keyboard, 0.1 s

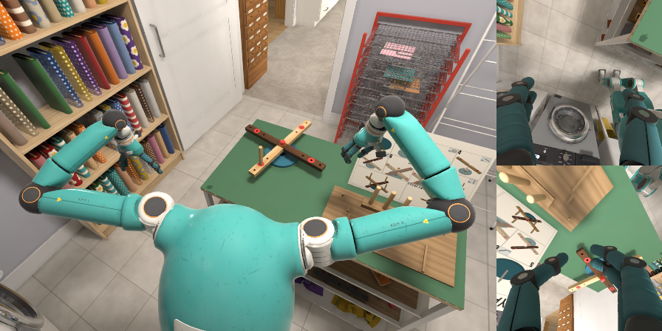R 336 683 624, -12 98 17, -95 -6 -30, 32, tips 0 -25 145, 12 24 146, -12 24 146. L -452 745 656, 0 100 0, 98 0 -20, 126, tips 0 75 145, 12 -74 147, -12 -74 147. Base. Camera 955, -4 75 66, 100 5 0

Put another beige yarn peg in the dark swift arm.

R> d22 f3 s10
